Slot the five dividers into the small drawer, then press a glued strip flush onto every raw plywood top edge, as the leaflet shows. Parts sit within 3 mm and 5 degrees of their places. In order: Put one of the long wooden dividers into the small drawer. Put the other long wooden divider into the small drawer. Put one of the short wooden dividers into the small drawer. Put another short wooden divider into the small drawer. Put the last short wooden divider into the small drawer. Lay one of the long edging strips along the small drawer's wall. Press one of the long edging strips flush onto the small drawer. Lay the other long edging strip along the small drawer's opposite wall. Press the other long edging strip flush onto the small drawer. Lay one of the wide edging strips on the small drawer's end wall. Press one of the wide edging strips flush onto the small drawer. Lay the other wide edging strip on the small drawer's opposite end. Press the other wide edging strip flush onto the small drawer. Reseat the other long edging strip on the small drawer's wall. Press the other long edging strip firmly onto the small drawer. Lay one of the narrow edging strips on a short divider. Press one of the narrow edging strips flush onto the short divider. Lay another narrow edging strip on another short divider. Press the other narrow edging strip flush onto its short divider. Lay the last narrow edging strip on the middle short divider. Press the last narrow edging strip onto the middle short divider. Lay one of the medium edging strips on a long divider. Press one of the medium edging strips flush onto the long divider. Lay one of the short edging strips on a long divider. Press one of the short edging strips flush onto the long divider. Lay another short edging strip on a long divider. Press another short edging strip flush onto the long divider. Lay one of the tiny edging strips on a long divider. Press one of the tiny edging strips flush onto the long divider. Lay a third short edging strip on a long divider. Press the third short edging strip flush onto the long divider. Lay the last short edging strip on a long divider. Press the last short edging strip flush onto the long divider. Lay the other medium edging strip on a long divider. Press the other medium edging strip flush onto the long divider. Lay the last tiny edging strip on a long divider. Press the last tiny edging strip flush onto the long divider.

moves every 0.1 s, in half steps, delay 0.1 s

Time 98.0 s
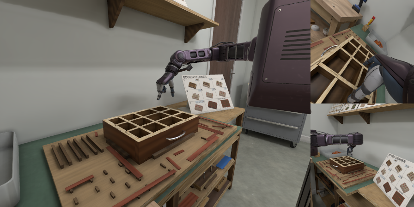C514 R514532417503600501423503436060t513490603i513588604m505536563r492534555l482532550e593480447

R500452497e500452500
R500452497e500452500
R500450497e500452500
R500456497e500454500
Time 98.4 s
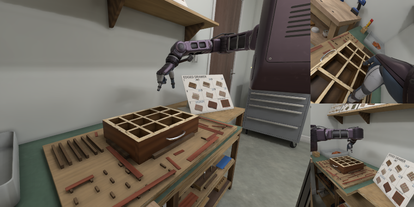C514 R514521417503600501424503436060t513490603i513588604m505536563r492534555l482532550e593468447

R500466497e500458500
R499482498e500474500
hold
hold
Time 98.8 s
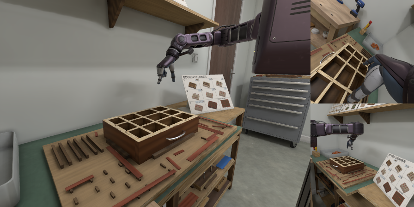C514 R514515417503600501424503436060t513490603i513588604m505536563r492534555l482532550e593462447

hold
hold
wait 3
R513506505t500506501i499494501
R530518515497500500500t500512498i499489496
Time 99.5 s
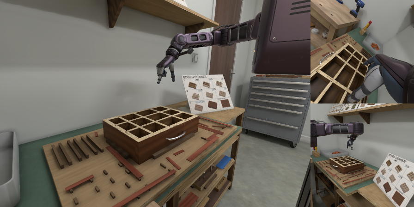C514 R514515417503600501424503436060t513490603i513588604m505536563r492534555l482532550e593462447

R552532529496500498500t500515492i500489494
R569542542495500496500t500514487i500488486
R582550550495500496500t500511489i500489490
R588554555492500496500t501511494i501489494
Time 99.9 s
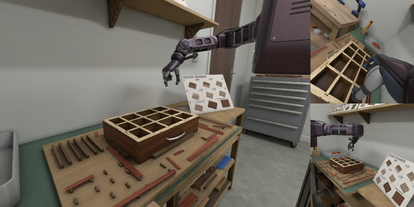C514 R525522424504600499423502436034t513507595i513571595m505536563r492534555l482532550e606467447

R592558557494498495500t501510497i501491498
R593558559494498495500t500503499i500497499l501500499e568514486
R593560559494500495500t500502500i500497500l501500500e558508485
R592560557494500495500i500498500
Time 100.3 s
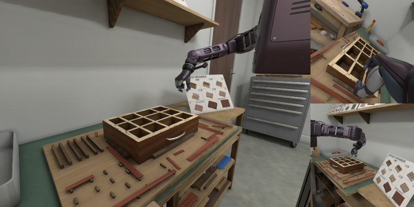C514 R541533434506600494424501435020t514517590i514562591m505536563r492534555l482532550e617470445

R588566555495500496500
R585570555495500496500t500499499i500498499
R580578551495500496500t500504499i501495499m500500498r500500499l500501499
R572584547495498496500t500501500i500500501m500501500r500500501l500501500
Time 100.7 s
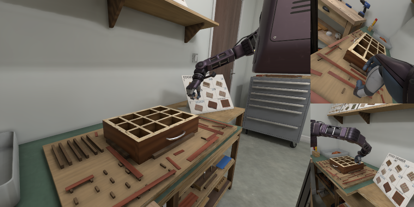C514 R560546445509599489424500435019t514517591i514560591m505536563r492534555l483532550e625473442

R556586534i500501500m500500501
R539584524i499503500m500500501r500500501l500500501
R518566512500500497500i500501500
R507546503
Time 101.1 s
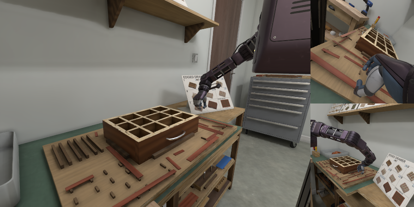C514 R573565453510599486424499435018t514518591i514560591m505537563r492534556l482533550e621481442

R499522498
hold
hold
hold
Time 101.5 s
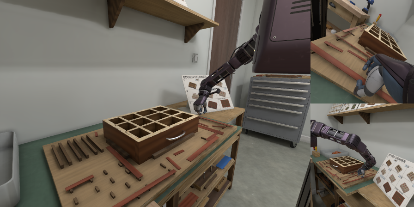C514 R573569453511598486424500435018t513518591i514560592m505537563r492534556l482533550e619483442

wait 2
R499510498e490502503
R500518500
R498522501
R499520498
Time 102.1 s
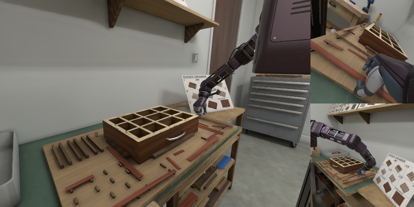C514 R573572454511598486424500435018t514518591i514560592m505537563r492534556l482533550e618483443

R499516498
R499510498
hold
hold
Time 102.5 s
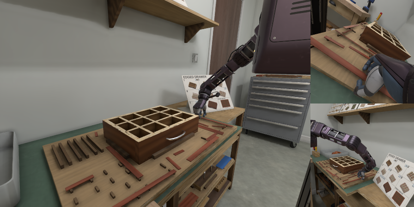C514 R573575454511598486424500435018t514518591i514560592m505537563r492534556l482533550e616486443

hold
Rt501505500i500495500
hold
Ri501495500
Rt500503500i500495500
Ri500495500
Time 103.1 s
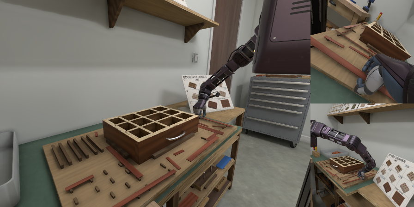C514 R573575454511598486424500435011t514523591i515555592m505536562r492534556l482533550e616486443

Rt500498500i501495500
Rt500496500i501495500
Ri501495500
Ri501495500
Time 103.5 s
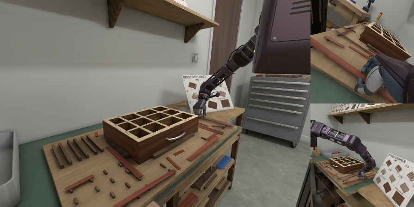C514 R573575454511598486424500435009t514522591i515550592m505536562r492534556l482533550e616486443

Ri500495500
Rt500501499i500499499
Rt500504499i500498498m500500499r500500499l500500499
Rt501507498i501496497m500500497r500500497l500500498
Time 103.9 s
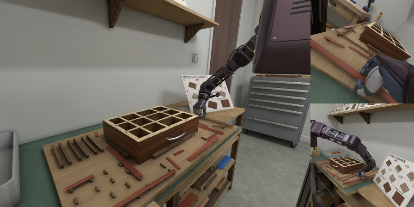C514 R573575454511598486424500435009t514520591i516546592m505536562r492534556l482533550e616486443

Rt500506498
R500492497i501494497m500500497l501500498
R500480497m500500497r500500498l501500498
R499466498t500503497r500500498
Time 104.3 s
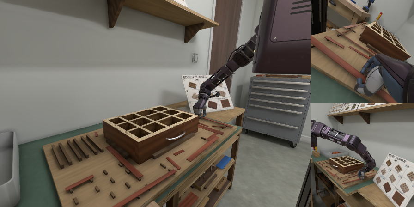C514 R573574454511598487424500435007t515523592i516548593m505537559r492534553l482533548e617485443

R498456497
R499452498i501493496m500500497r500500498l500500498
R499454498
R500466497
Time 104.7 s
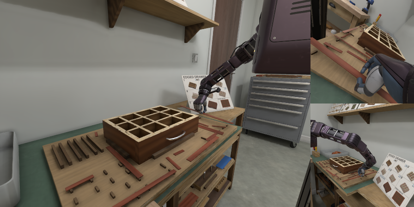C514 R573567454511598487424500435007t515523591i515549593m505537557r492534551l483533547e620481443

Rt499503498m500500498r500500498l500500498
hold
hold
Rm500501499r499501499l500501499
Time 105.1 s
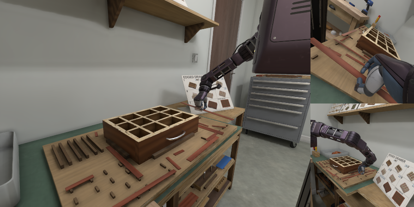C514 R573562454511598487424500435007t515523592i515549593m505537554r492534549l482533544e622479442

R499498498
hold
hold
Rt499503497r500501499l500501499
R498496497
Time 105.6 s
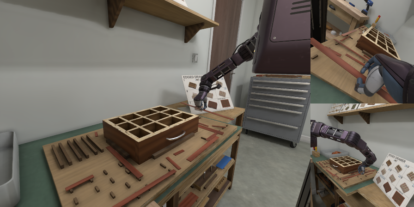C514 R573562454511598486424500435008t514523592i515549593m505538553r491535548l482534543e622479442

R494482492500496500500
R488464484500490500500
R474454464500478500500
R460454440500464500500e487482506
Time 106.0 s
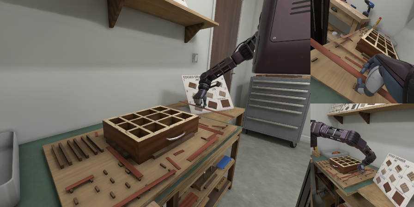C514 R572558452512598487427500432008t514523591i515549593m505538553r491535547l482535542e623477442

R445464419499450498500e462490512
R437474408499442498500e440498516
R433486405499440498500
R432490404499438498500
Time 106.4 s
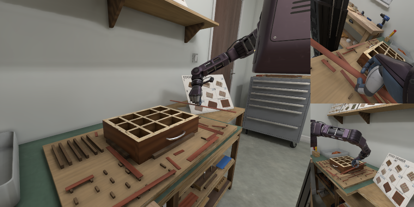C514 R560551436516598492455500411008t514523591i515549593m505538553r491535547l482535542e617475444

R434494404499438498500
R435498402499438498500e388514501
R435500402499440498500e379510493
R434498400499438498500e364498481
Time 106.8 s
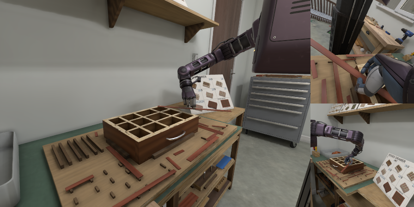C514 R545551415520598500502500400008t514523591i515549593m505538553r491535547l482535542e591478446

R435498402499440498500e355484468
R435498402500440497500e348476451
R436500403502440499500e356484436
R437498405500440500500e362482419
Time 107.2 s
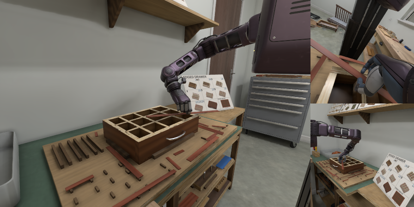C514 R534551399520598508538499408008t514523591i515549593m505538553r491535547l482535542e569476440

R445500412500446500500e379486412
R451502424502454499500e403486415
R465506444500466500500e435498433
R477510465500478500500e464506457
